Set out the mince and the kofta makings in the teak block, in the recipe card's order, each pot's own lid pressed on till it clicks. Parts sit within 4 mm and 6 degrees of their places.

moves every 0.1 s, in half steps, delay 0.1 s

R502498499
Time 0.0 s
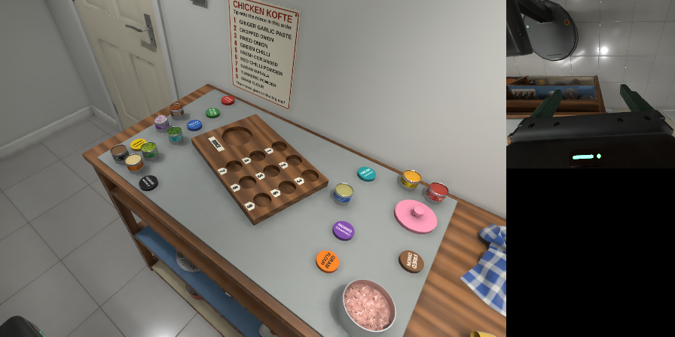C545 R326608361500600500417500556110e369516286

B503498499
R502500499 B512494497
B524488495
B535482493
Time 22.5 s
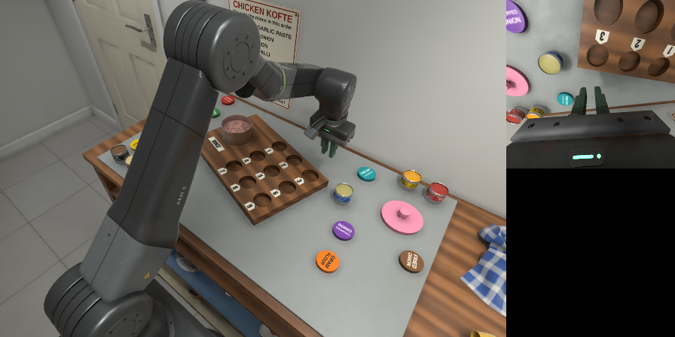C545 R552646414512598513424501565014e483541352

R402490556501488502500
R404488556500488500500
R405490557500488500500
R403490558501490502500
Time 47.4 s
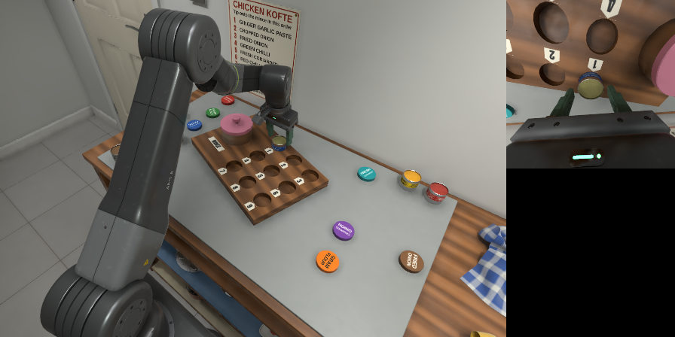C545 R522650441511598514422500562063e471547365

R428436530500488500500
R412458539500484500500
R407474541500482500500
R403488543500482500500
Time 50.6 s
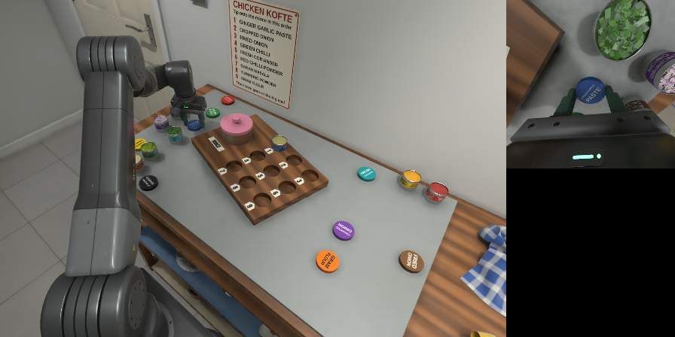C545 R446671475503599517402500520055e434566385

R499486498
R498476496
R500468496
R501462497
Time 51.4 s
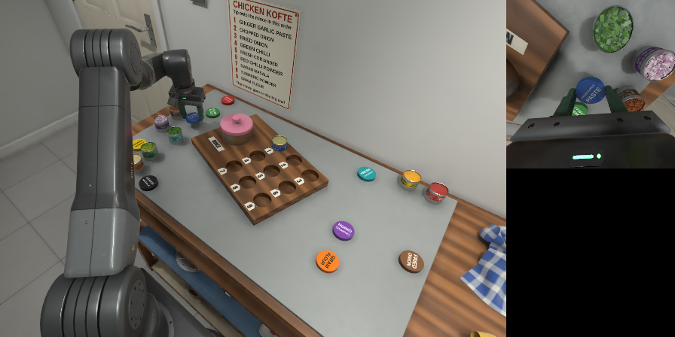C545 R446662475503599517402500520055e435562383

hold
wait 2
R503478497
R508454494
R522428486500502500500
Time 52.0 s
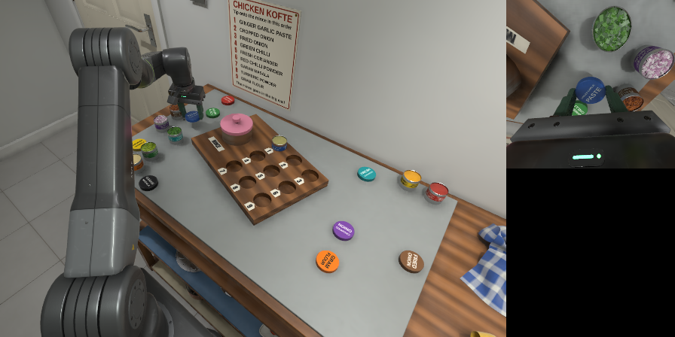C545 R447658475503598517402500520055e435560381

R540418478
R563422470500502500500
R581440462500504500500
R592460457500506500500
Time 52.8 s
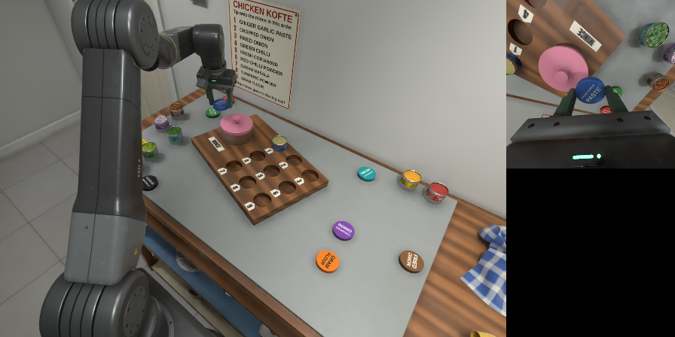C545 R480639460504598517403500525055e451545368

R602494453500506500500
R602494453500506500500
R602496453
R601504451499504498500
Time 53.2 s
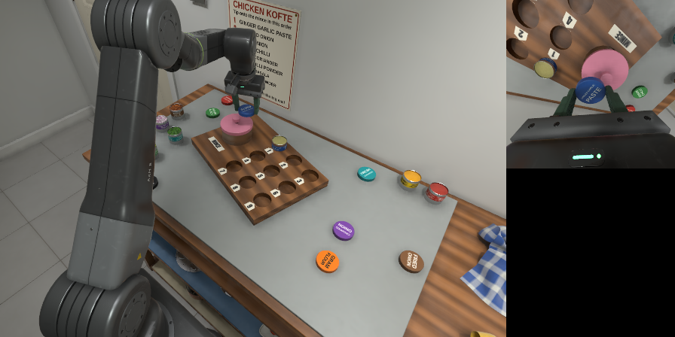C545 R502638450505598517404500529055e461542364

R598516454499506498500
R589536458500506500500
R576552464500504500500
R549554476
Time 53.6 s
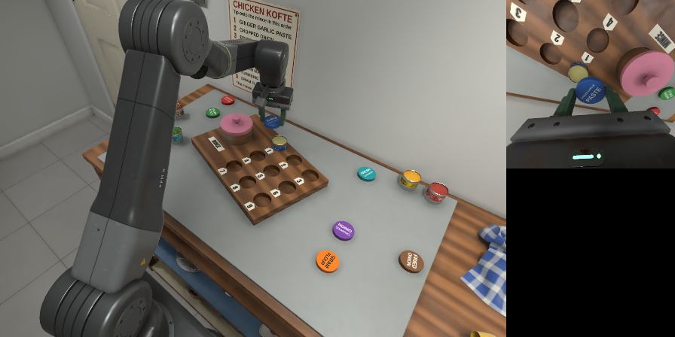C545 R521645441505599516405500532055e471545363

R520546487
R504524494
hold
R499498498
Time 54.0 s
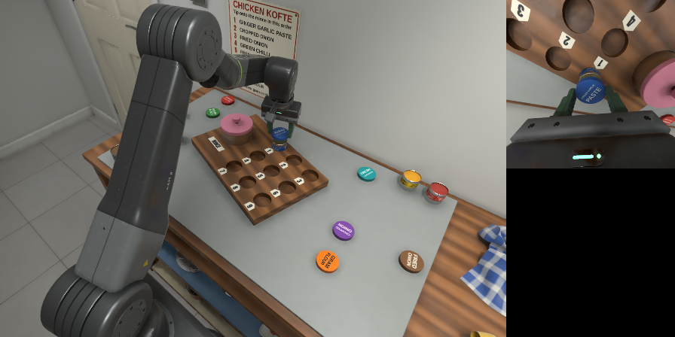C545 R524652440506598516405500532055e474547365

hold
R499502498
R499512498
R499524498
R500528500
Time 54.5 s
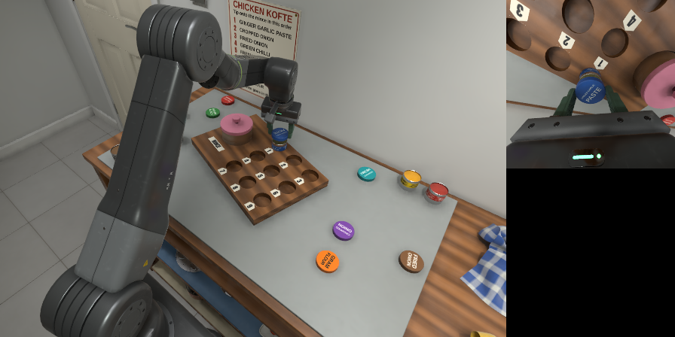C545 R524654440506599516405500532055e474548366

R500526500
R499524498
R498522496
R498514496
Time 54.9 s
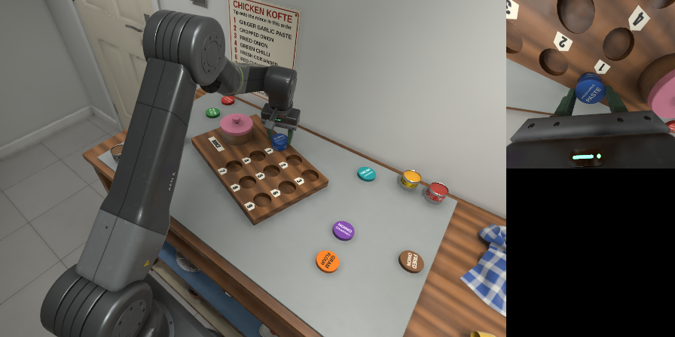C545 R524659440506598517405500532055e475550367

R498512496
R498502496
R498490496
R498488496
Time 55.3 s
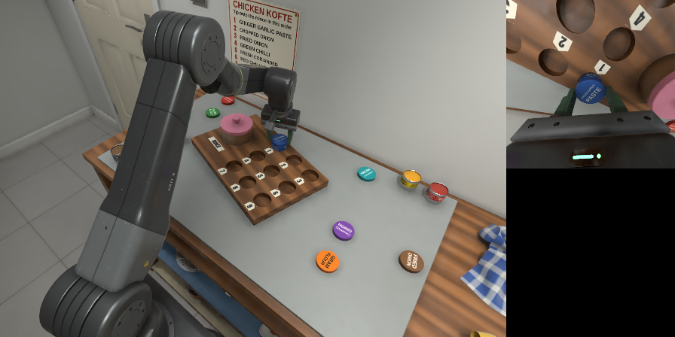C545 R524659440506599516405500532055e475550367

hold
hold
hold
R501504497
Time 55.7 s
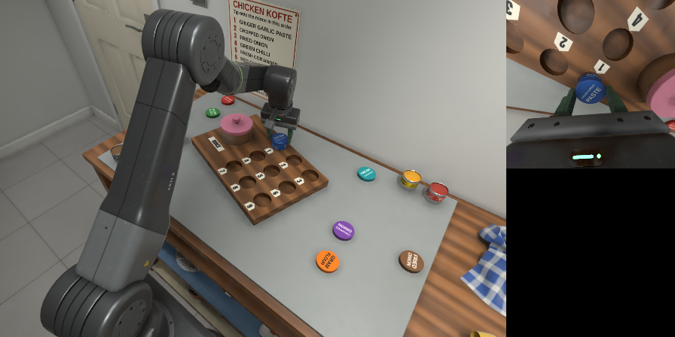C545 R524658440506599516405500532055e474550367

R501510497500500500515
R499508498
hold
hold
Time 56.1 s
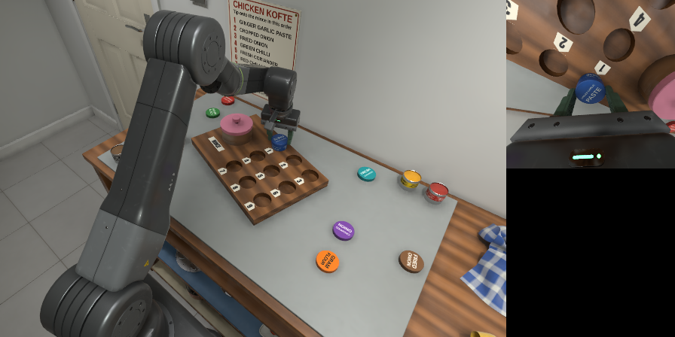C545 R524659440506599516405500532070e475550367

hold
hold
R499478498
R497454499
R487426501
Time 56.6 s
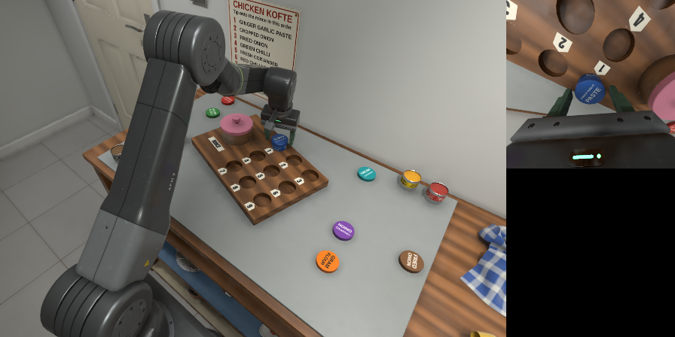C545 R524657440506599516405500532070e474548366

R474410505500498500503
R447414513500496500500
R423434519500494500500
R404464525500492500495
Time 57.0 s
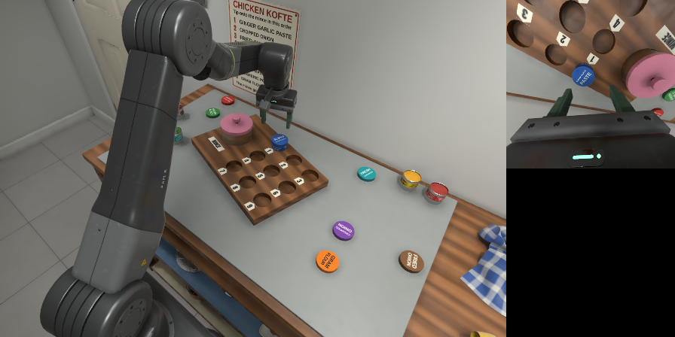C545 R513638443505598517405500530073e466541361

R397486528500492500500
R393502530500492500500
R394512527500492500505
R394516527501490502500
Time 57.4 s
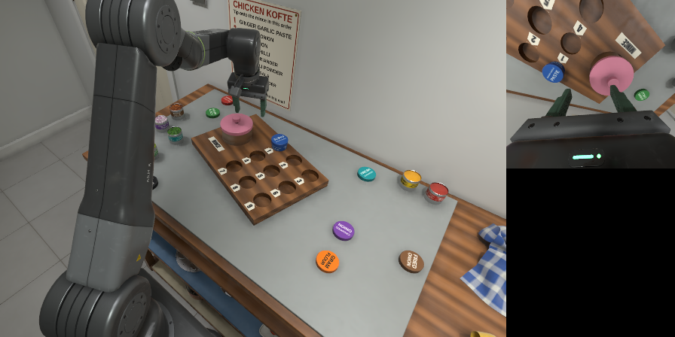C545 R493637449505598517403501525069e456540363

R394516527501490502500
R396516526501492502500
R396516526500492500500
R396516526500492500500
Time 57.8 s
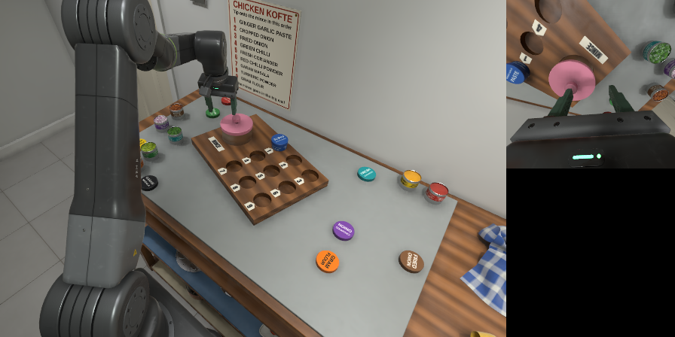C545 R471641455503599517402500519068e446542366

R394518527501492502500
R396518526501492502500
R396516526500490500500
R396516526500490500500
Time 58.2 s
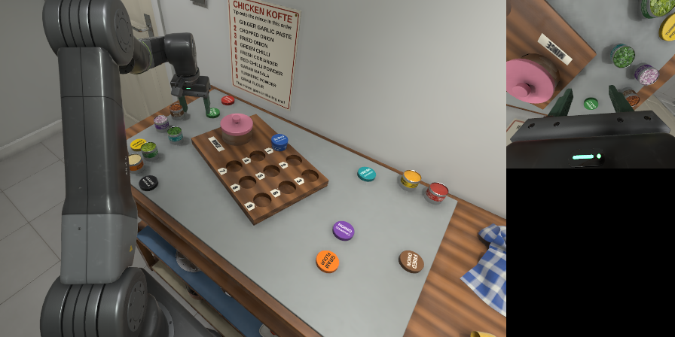C545 R446646463502599517401501511068e435546370

R396518526501492502500
R398520526501492502500
R402522526503492501500
R425522518502494499500
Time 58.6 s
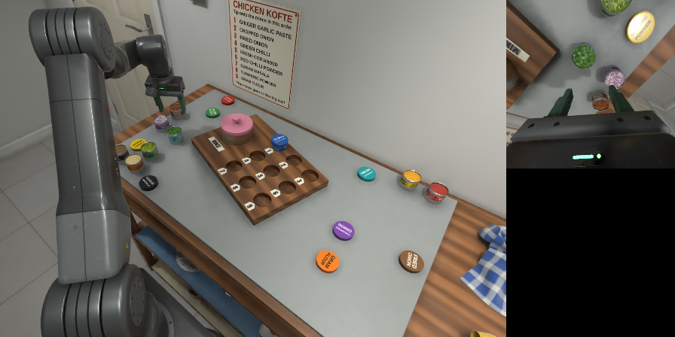C545 R424651469501599517400500506068e424553375

R452522510500496500500
R477512503
hold
hold
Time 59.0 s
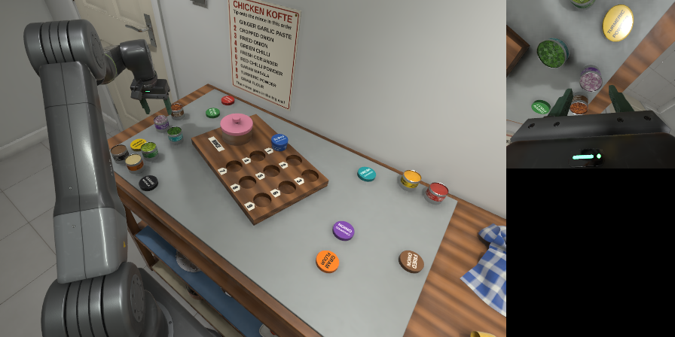C545 R417654471501599517400500504068e421557377

hold
hold
hold
R501510497
R501524497
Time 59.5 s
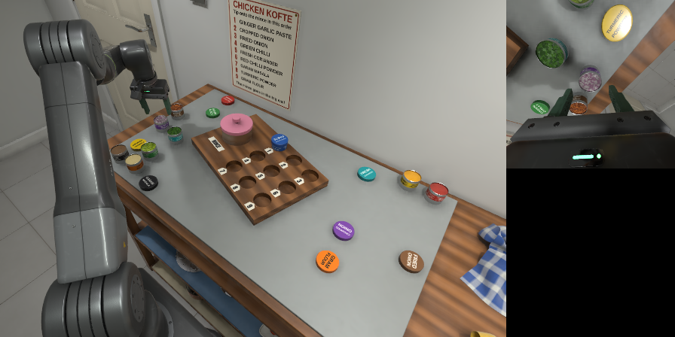C545 R417655471501599517400500504068e421557377

R501538497
R501542497
R501536497
R501526497500500500469
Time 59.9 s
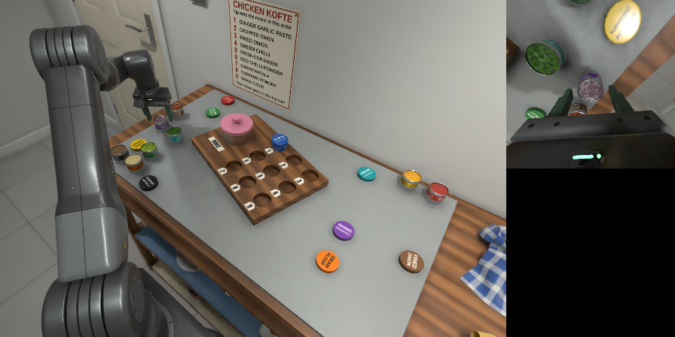C545 R417664471501599517400500504068e420561380

R501516497
R501508497
hold
hold
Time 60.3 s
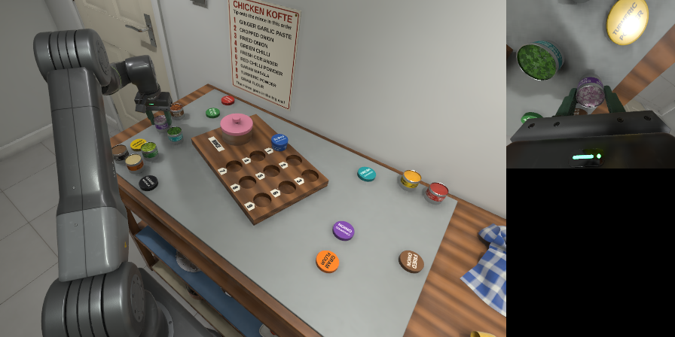C545 R417666471501599517400500504049e420562380

hold
R499498498
R499494498
R499486498
R501468497
R500452496
R500446496
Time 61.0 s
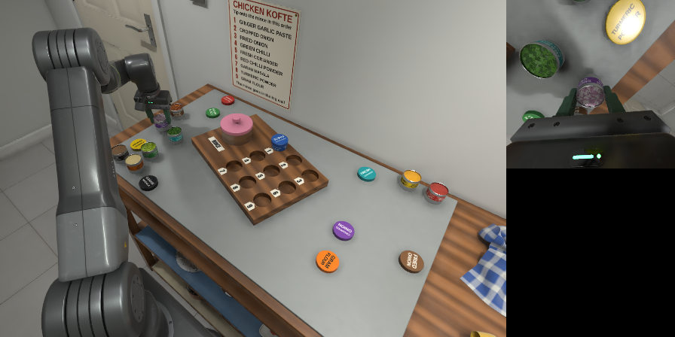C545 R417661471501599517400500504049e421559379

R499450498
R499468498
R501488497
hold
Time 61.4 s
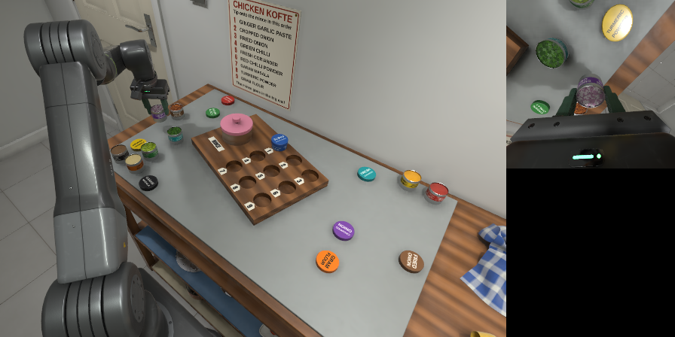C545 R417654471501599517400500504049e421557377

hold
hold
R507480495
R517462490
R544448481503504501500
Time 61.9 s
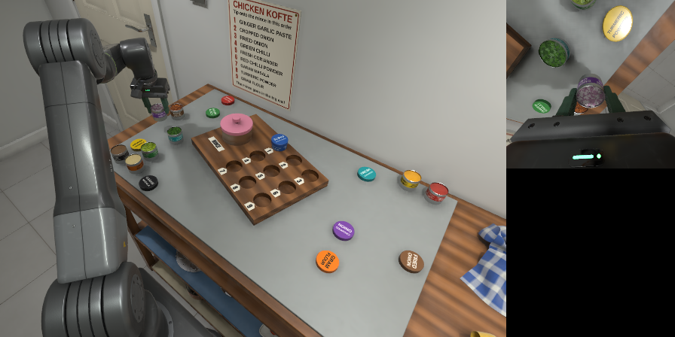C545 R420649470501599517400500504049e422554375

R569448469500508500500
R589456463500510500500
R596468460500510500500
R600476458500510500500
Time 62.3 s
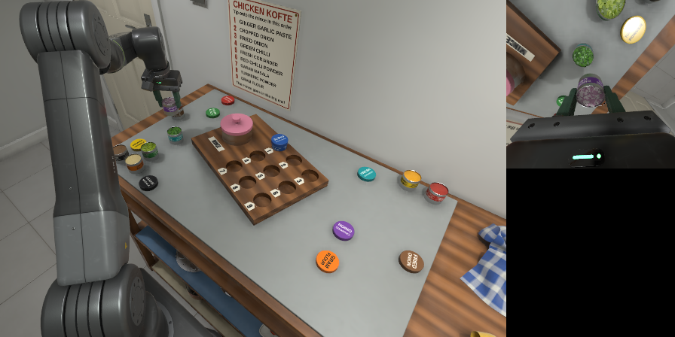C545 R436641463501598517401500510049e431545369

R600478458499510498500
R600480458499510498500
R600482458500510500500
R600482458500510500500
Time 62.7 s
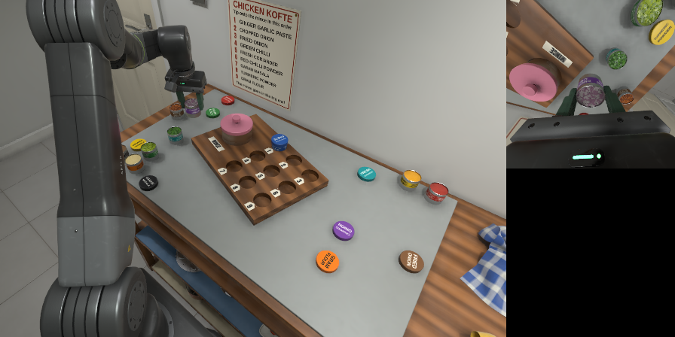C545 R457638455503598517402500517049e441539363

R599484456500510500500
R599484456500510500500
R600482458500510500500
R600482458499510498500
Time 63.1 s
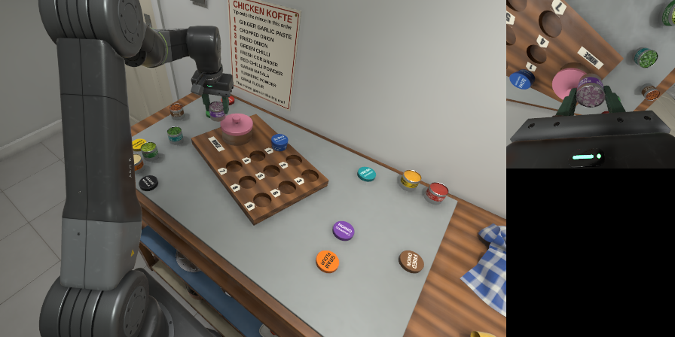C545 R479634446504598517403499525049e450535357

R600482458499510498500
R600482458499510498500
R600482458500510500500
R600484458500510500500
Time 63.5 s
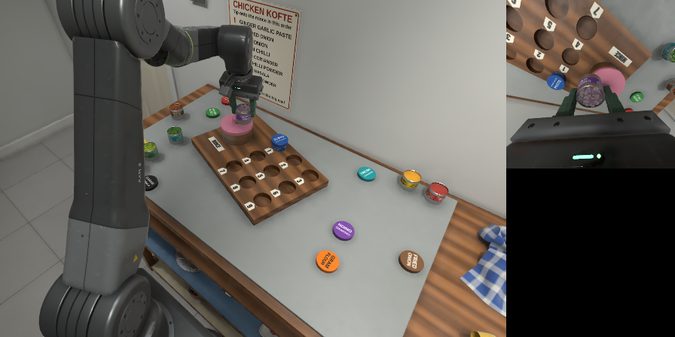C545 R500631437505599516405500532049e459533353

R600488458500510500500
R600496458500510500500
R598510459499510498500
R590534462499510498500
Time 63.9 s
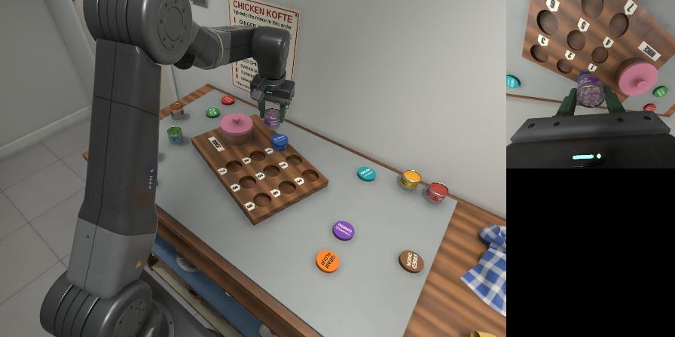C545 R521631429506599516408500539049e468534351

R577556466502508499500
R557576475502506499500
R536584482
R517574490499502498500
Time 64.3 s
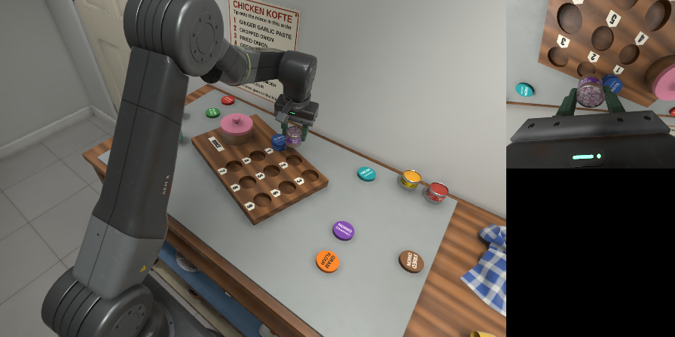C545 R534646423507599516410500543049e477540355

R505550496
R499524498
hold
R499498498
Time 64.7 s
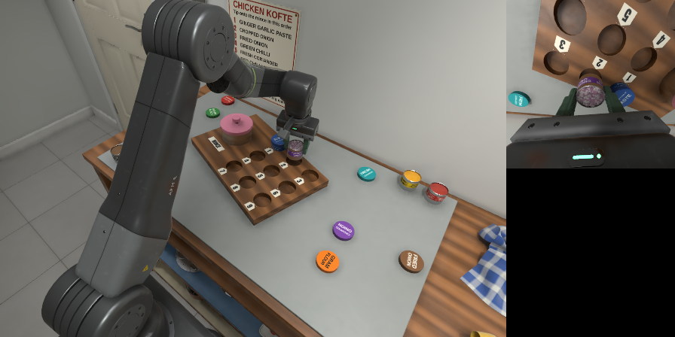C545 R535653423508598515410500543049e479543357

hold
R499500498
R499512498
R499524498
R499530498
R499528498
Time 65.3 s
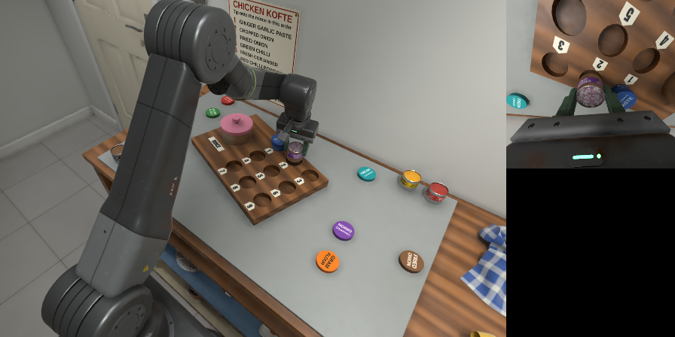C545 R535658423508599515410500543049e480545359

R499526498
R499524498500500500515
R499514498500500500514
hold
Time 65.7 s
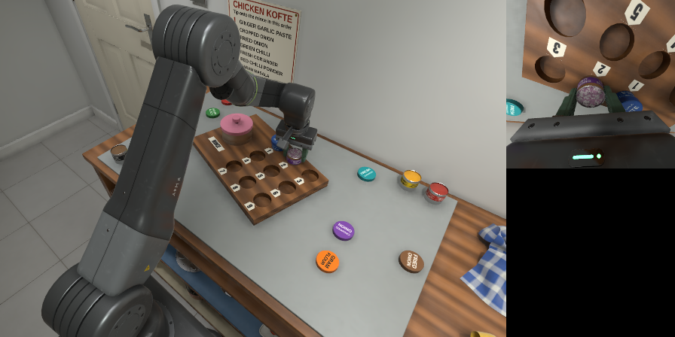C545 R535663423508599515410500543049e481547361

hold
hold
hold
hold
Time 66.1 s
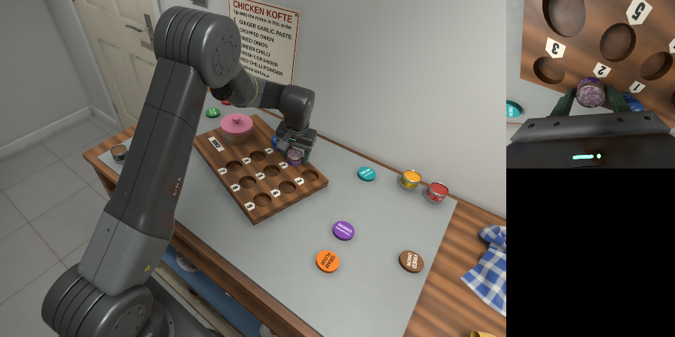C545 R535663423508599515410500543063e481547361

hold
R499478498
R500454496
R508432479500504500500
R518430457500508500511
